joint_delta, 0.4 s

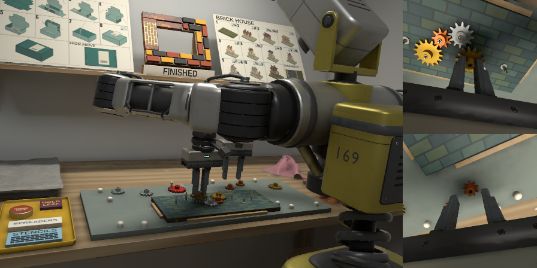R joints 85 19 -95 78 -94 82 -110, 499 -63 64, 0 0 -100, 19 98 0, 38. L joints 90 36 -103 111 85 -78 77, 390 111 66, 0 0 -100, -2 100 0, 15. Torso joints 387. Base. Camera -444 549 404, 87 -45 -18, -44 -89 9

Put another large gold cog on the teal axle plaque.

R478493490486485479496486 L488494494490490508498485 B500500500
